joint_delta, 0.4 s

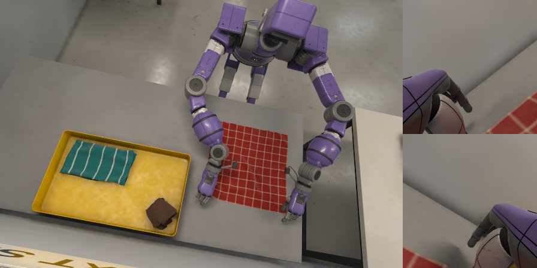R joints 116 20 -91 59 26 -51 76, 800 -129 826, 40 -7 -92, 90 -16 40, 24, tips 15 19 124, 15 73 125, 6 43 74, -10 40 66. L joints 119 37 -100 61 48 -20 50, 795 231 828, 43 -7 -90, -89 13 -43, 26, tips 14 -18 125, 15 -74 125, 7 -44 75, -10 -40 66. Torso joints 290. Base. Camera 939 -240 1882, -38 4 -93, -20 97 12

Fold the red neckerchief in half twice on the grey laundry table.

R547614509719619396448502t500500500i500501500m500500499r500500500 L580598480714530316541499t501498500i500500500m500500500r500500500 T501 B500500500
